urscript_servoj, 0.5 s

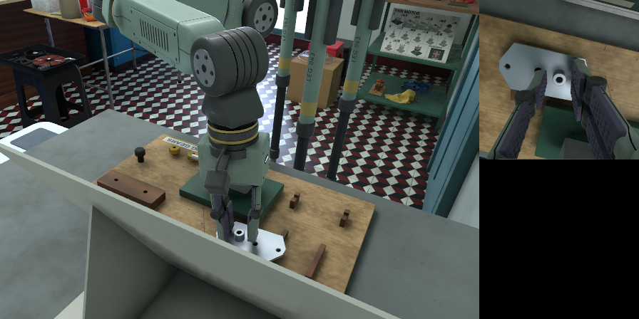R joints 4 102 -92 87 -76 83 54, 652 390 43, -3 10 -99, 47 -88 -11, 28. Torso joints 618. Camera 967 666 437, -62 -56 -55, -69 72 5
servoj([0.0654, 1.7789, -1.6094, 1.5167, -1.3183, 1.4451, 0.9506])
rq_move(195)
set_torso([0.618])

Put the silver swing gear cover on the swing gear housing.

servoj([0.0638, 1.7752, -1.6137, 1.5176, -1.3218, 1.4407, 0.9518])
rq_move(255)
